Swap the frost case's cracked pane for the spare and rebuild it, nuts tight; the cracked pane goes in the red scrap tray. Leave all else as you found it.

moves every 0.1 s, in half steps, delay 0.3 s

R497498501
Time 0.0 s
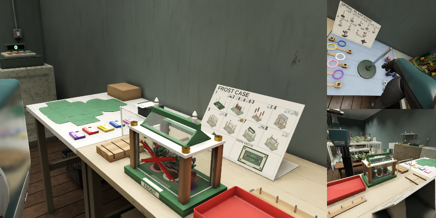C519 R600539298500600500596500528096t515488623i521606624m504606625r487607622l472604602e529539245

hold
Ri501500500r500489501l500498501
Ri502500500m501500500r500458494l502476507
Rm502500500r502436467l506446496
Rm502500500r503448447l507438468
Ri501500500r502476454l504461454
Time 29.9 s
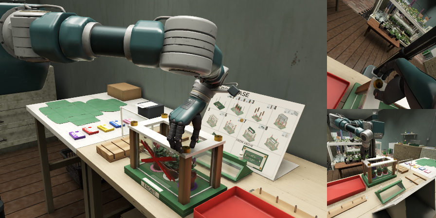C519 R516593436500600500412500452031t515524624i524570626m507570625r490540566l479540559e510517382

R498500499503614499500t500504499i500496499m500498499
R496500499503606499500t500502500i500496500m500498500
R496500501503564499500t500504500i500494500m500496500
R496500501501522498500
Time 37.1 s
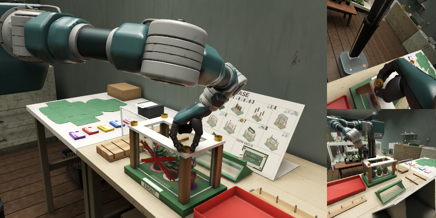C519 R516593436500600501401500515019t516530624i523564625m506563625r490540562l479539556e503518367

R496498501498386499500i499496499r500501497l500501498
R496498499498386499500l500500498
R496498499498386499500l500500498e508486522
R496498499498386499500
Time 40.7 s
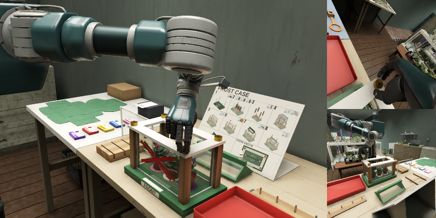C519 R516592436500600500459500409031t515524624i524570625m506570625r490540565l478539557e511517386

R496500499502614501500
R496500499503614499500
R498500499501614498500t500502500i500498500m500498500
R497500501502614501500t500504500
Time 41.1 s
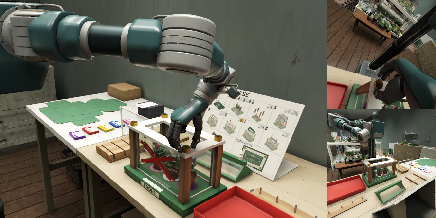C519 R516592436500600500404500472031t515524624i524570625m506570625r490540566l479539559e509516380

R496500501502606501500t500502500
R496500501503564499500t499505500i500495500m500495500
Rt499504500
R497500503501502498500t500504500i500495500m500495500
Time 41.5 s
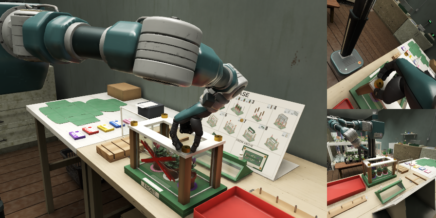C519 R516592436500600500416500554027t516527624i524568625m506568625r490540566l479539559e500517363

Rt500499500i500495500m500501500
Ri500495500
Rt500505499i500499500m500497499
R498498499500492500500t500509498i499498499m500495499r500500497l500500498
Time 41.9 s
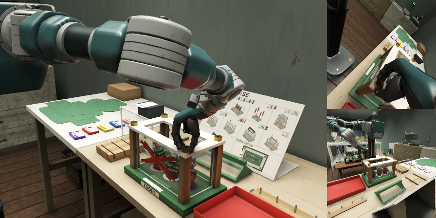C519 R516592436500600500427500569021t515529625i524564625m507565626r490540566l479539559e496517357

R498498499500452500500t500507499
R497500501500410500500t500506499i499496499m500495499l501500497e549498567
R497500503498390499500t500507498i500496498m500494498r500500497
R497498501498386499500t499509497l501501498
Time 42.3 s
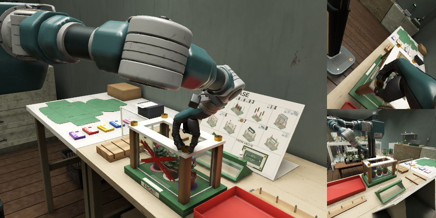C519 R516592436500600500423500564019t515530624i524563626m507565626r490540565l479539558e496517358

R497498501498384499500t498510497i499495498r500500497l500500498
R497498501498384499500t498511497m499494498r500500497l500500498
R497498501498384499500t498512497l500500498
R496498501498386499500r500501497l500501498e516490546
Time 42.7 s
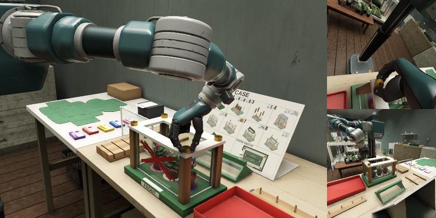C519 R516592436500600501401500488018t517530624i524562625m507564625r490540562l479540556e506517373

R496498501498386499500l500501498
R496498501499384497500l500501498
R496498501499384497500r499501498
R496498501498386499500e497484495
